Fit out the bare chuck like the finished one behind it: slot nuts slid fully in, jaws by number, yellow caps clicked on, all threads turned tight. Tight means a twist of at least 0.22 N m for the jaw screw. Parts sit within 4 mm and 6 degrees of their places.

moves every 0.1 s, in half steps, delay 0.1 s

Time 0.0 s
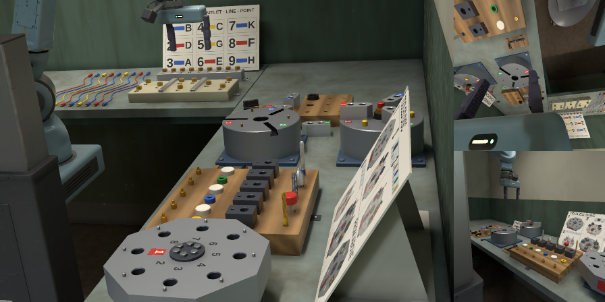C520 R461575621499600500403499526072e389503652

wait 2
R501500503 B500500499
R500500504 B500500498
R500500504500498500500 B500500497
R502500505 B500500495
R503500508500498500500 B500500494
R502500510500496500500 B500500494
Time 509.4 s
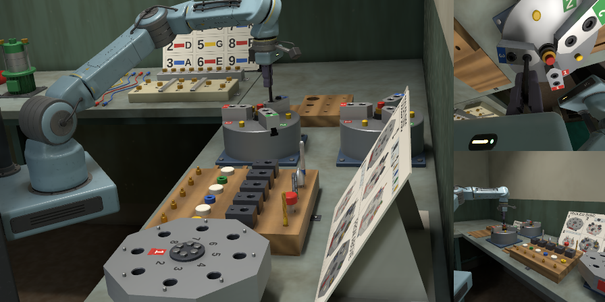C520 R515615673499600500455500411007e442573706

R499502502500524500500
R499502502500524500500
R499502502500524500500
R499502502500522500500
R500500500500492500500
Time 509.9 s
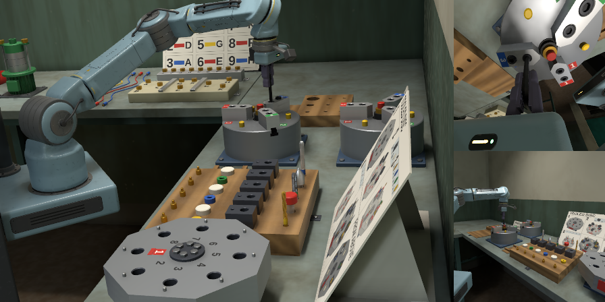C520 R515615673499600501437500422007e442576707

hold
hold
hold
hold
R500498500500514500500
R500498500500524500500
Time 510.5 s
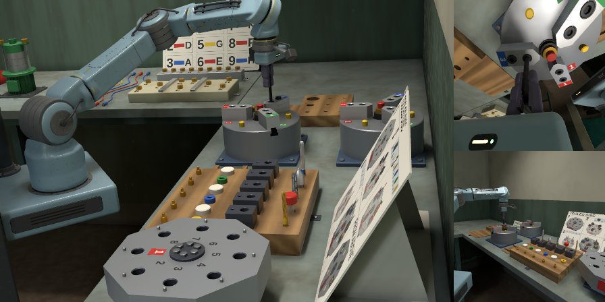C520 R515615673499600501441500419007e442576707

R500500500500518500500
hold
hold
R500500500500492500500
R500498500498484499500
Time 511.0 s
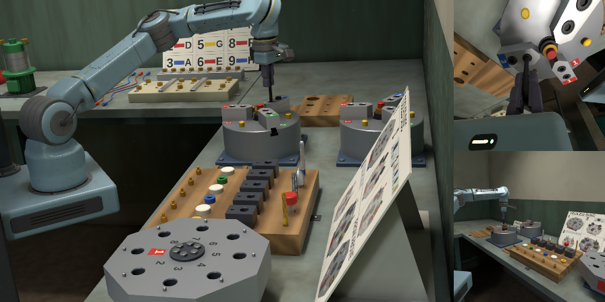C520 R515615673499600501433500426007e443577708

R500492500498486499500
R500482500500490500500
R501476498502476501500
R501472498502454501500
R503472499500428500500
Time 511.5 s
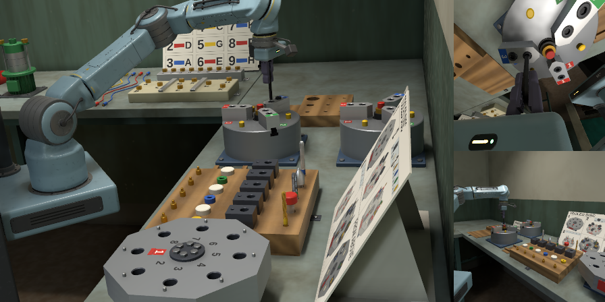C520 R515611673499600501446500416007e442573706

R505474498501406498500
R507482499501394498500
R509490500500390500500
R511496505500390500500e498468468
R512498504500390500500
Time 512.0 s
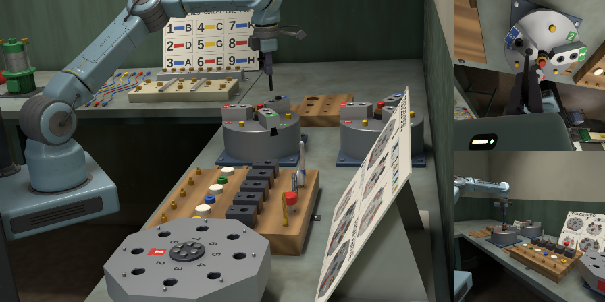C520 R517606673499600500539500408007e439557695

R513500506500388500500
R513500506501390498500
R512500508501388498500
R511498510498390499500
R511498510498390499500
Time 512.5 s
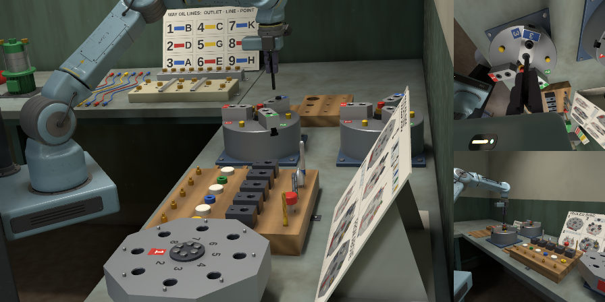C520 R520606675500600500598500479007e439551687

R510500512500390500500
R508498511500388500500e505490476
R506498510498392499500e504492479
R504500511498388499500e501490476
R503500508500390500500e502490474
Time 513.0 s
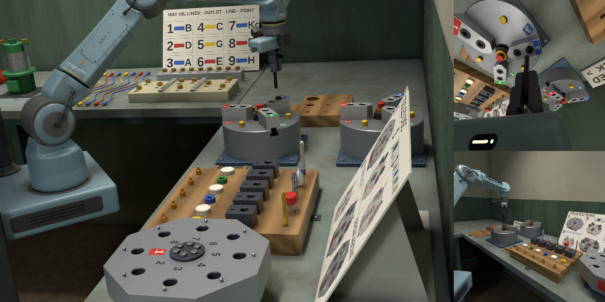C520 R523606678501600499558500581007e441547678

R500500509500390500500
R496498507500390500500
R496498503500390500500
R497500501501390498500
R495500502501388498500
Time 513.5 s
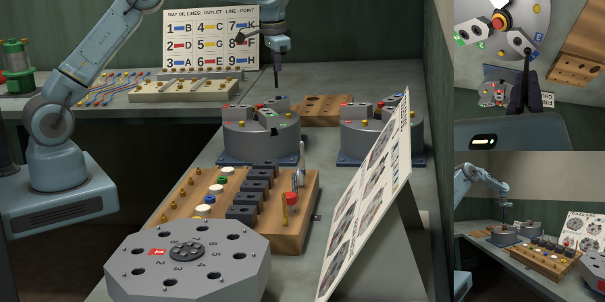C520 R523606679500600500468500595007e441545672

R493500501498390499500
R494500499498390499500
R496498498500392500500
R495498497500390500500
R497502496500398500500
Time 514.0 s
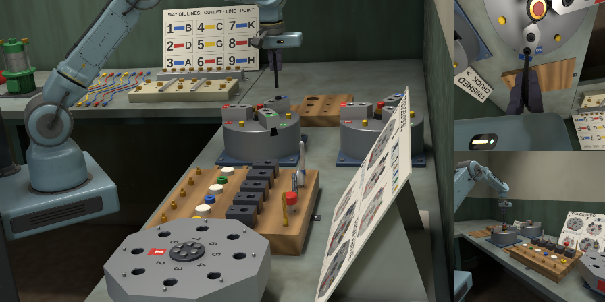C520 R521606679500600501400500509007e442542663

R497500496500418500500
R499500497500442500500
R498500499500470500500
R498500499500490500500
R500500500
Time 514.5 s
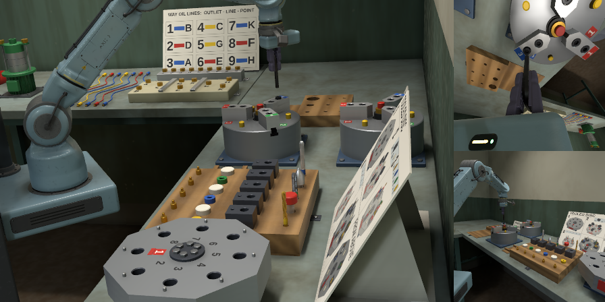C520 R521606679500600501411500454007e442542659

hold
hold
hold
hold
R502512501500502500500
R501522503498504499500
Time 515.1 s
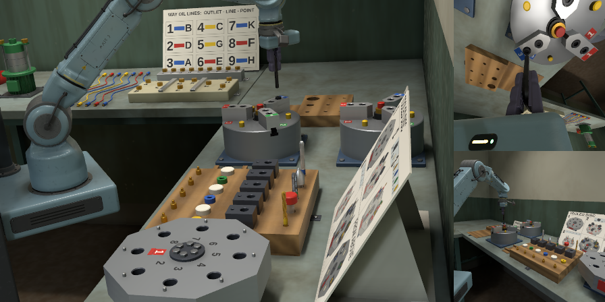C520 R521606679500600501411500454007e442542659

R501526503e501504512
R502520501
R501516498
R500512500500502500500
R499506502500508500500
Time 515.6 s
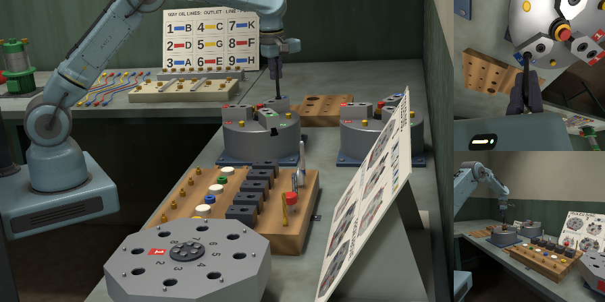C520 R521612679500600500411500455007e443543661

R502504501500516500500
R500502500500522500500
R500502500500520500500
R500504500500506500500
R500504500500490500500
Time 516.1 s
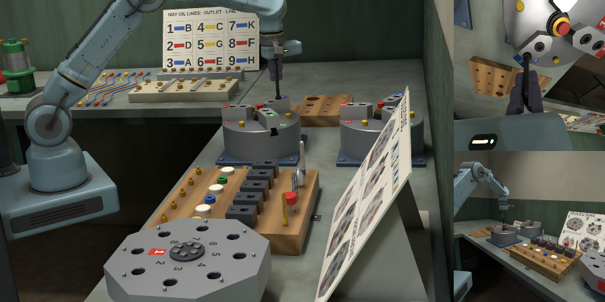C520 R521613679500600500405500469007e443543662

R501502498500490500500
hold
hold
R502498501500522500500
R501498503500548500500
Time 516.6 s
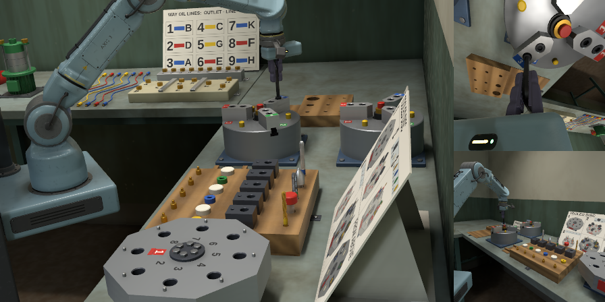C520 R521614679500600501406500466007e443543661

R503500504500576500500
R503500504501596498500
R505500503500606500500
R505500503500606500500
R506500501500608500500
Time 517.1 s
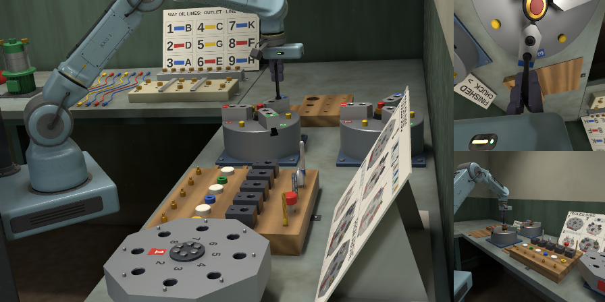C520 R522614680501600501411500546007e443544666

R504500500500608500500
R505500498500612500500e498514535
R505500498500614500500
R504500496500614500500
R503500495502616501500
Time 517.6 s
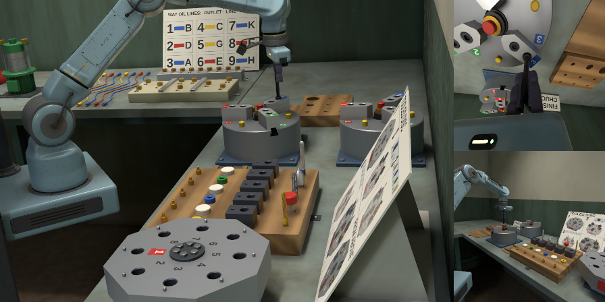C520 R523614679501600499497501600007e442547675

R503500495502612501500
R500500496502612501500
R498500495500616500500e499520538
R498500495500616500500
R497500496501616503500
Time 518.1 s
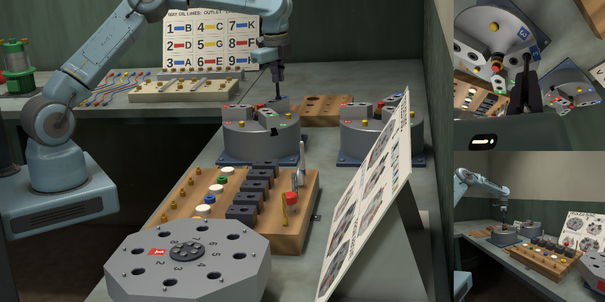C520 R524614678501600499587500550007e442552683

R497500496502614501500
R495500497500616500500
R494500499500612500500
R494502499503614499500e499530538
R495502502503614499500
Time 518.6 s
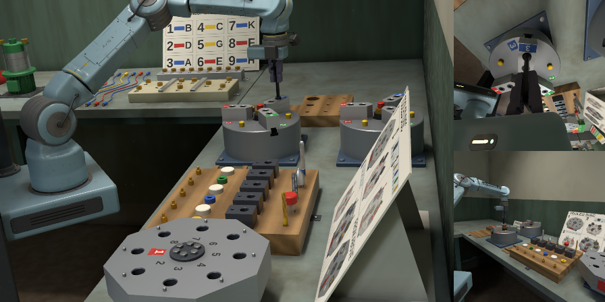C520 R522613677499600499578500438007e442560694

R496502504500616500500
R496502504500614500500
R497502505501612498500
R497502505501614498500
R499502506500612500500
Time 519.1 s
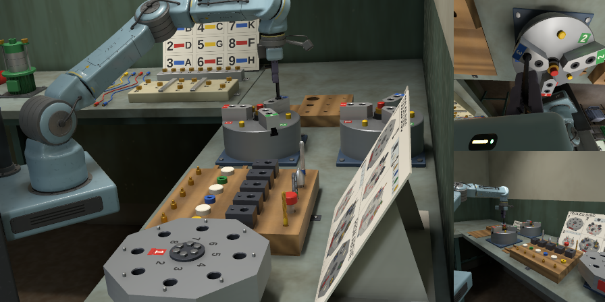C520 R521613678499600500480500402007e443570702

R499502506500608500500e511550523
R502502505501588498500
R500500504501564498500e509538513
R501494503500534500500
R502486501500504500500e504506497
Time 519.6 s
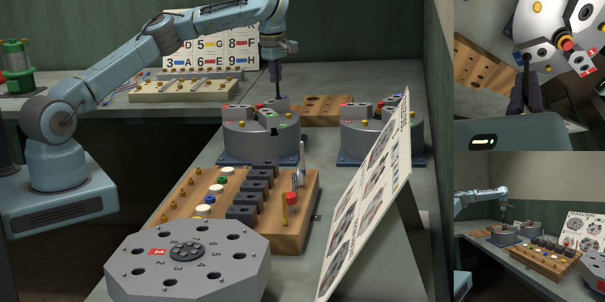C520 R521613679499600501421500438007e446579706

R500484500501476498500e500492496
R500490496500456500500
R501496494500436500500
R501498494500416500500
R500498496500404500500
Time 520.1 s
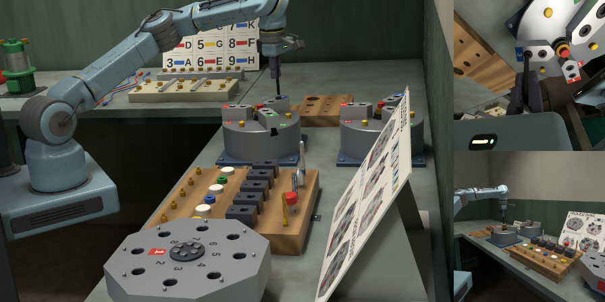C520 R521611678499600500450500413007e445576704

R503498495500394500500
R503500495500390500500
R504500496500388500500
R505498498500390500500
R505498498500390500500
